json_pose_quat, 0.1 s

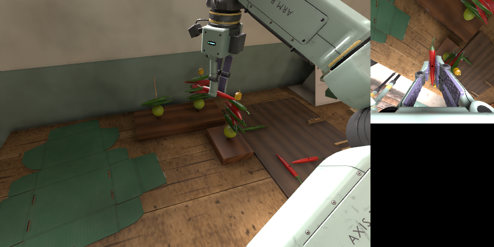R 666 -5 1122, -1 0 -100, 87 -50 -1, 12. Base. Camera 240 12 1358, 75 11 -65, 15 -99 0
{"arm": {"position": [0.666, -0.005, 1.122], "rotation": [0.004, -0.865, -0.501, 0.002], "gripper": 0.012}, "base": [0.000, 0.000, 0.000]}

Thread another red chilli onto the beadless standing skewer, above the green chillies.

{"arm": {"position": [0.707, 0.042, 1.120], "rotation": [0.002, -0.801, -0.599, -0.001], "gripper": 0.009}}
